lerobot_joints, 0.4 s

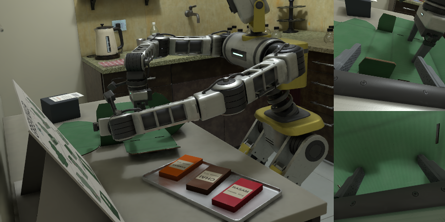R joints 95 5 -95 69 -84 88 -112, 490 22 15, 0 0 -100, -6 -100 0, 109. L joints 81 30 -90 38 -16 83 -97, 587 138 65, -5 -96 -26, -100 5 0, 110. Torso joints 301. Base. Camera 732 1276 447, -25 -92 -30, -96 28 -7
{"right_j1.pos": 95.5, "right_j2.pos": 5.0, "right_j3.pos": -94.9, "right_j4.pos": 69.4, "right_j5.pos": -83.5, "right_j6.pos": 87.8, "right_j7.pos": -112.5, "right_grip.pos": 100, "left_j1.pos": 81.0, "left_j2.pos": 30.3, "left_j3.pos": -89.6, "left_j4.pos": 37.7, "left_j5.pos": -15.8, "left_j6.pos": 83.5, "left_j7.pos": -97.4, "left_grip.pos": 100, "t1.pos": 301.1, "forward.pos": 0.0, "left.pos": 0.0, "turn_left.pos": 0.0}

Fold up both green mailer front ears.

{"right_j1.pos": 94.5, "right_j2.pos": 4.8, "right_j3.pos": -95.5, "right_j4.pos": 69.3, "right_j5.pos": -83.9, "right_j6.pos": 87.1, "right_j7.pos": -112.8, "right_grip.pos": 100, "left_j1.pos": 82.4, "left_j2.pos": 40.1, "left_j3.pos": -89.6, "left_j4.pos": 55.8, "left_j5.pos": -15.1, "left_j6.pos": 77.7, "left_j7.pos": -88.5, "left_grip.pos": 100, "t1.pos": 300.3, "forward.pos": 0.0, "left.pos": 0.0, "turn_left.pos": 0.0}
